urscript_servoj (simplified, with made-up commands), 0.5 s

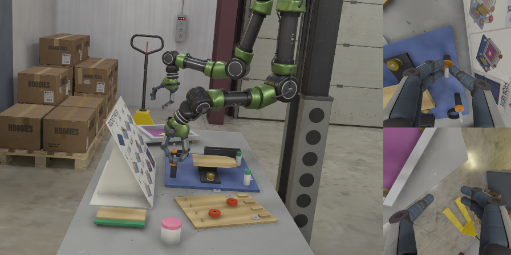R joints 24 7 91 0 -108 0, 521 -414 141, 46 -21 -86, 79 -35 51, 52, tips 0 -35 145, 12 34 146, -12 34 147. L joints 24 -9 97 31 -61 128, 443 323 81, 1 0 -100, 94 -34 1, 8, tips 0 12 145, 12 -13 147, -12 -13 147. Torso joints 835. Base. Camera 492 1853 587, -6 -97 -24, -100 4 8
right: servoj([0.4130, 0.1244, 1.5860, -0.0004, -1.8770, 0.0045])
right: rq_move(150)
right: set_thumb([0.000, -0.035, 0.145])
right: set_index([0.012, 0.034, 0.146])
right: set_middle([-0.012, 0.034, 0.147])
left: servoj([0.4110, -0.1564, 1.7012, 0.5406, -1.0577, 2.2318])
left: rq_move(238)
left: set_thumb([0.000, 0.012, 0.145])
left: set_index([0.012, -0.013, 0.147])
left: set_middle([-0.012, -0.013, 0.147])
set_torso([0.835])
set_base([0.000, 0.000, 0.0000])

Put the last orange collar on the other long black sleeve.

right: servoj([0.3936, 0.1256, 1.5711, 0.0151, -1.8719, 0.0738])
right: rq_move(149)
right: set_middle([-0.012, 0.035, 0.147])
left: servoj([0.4112, -0.1579, 1.7040, 0.5405, -1.0590, 2.2322])
left: rq_move(184)
left: set_thumb([0.000, 0.031, 0.146])
left: set_index([0.012, -0.030, 0.147])
left: set_middle([-0.012, -0.030, 0.147])
set_base([0.000, 0.000, -0.0002])
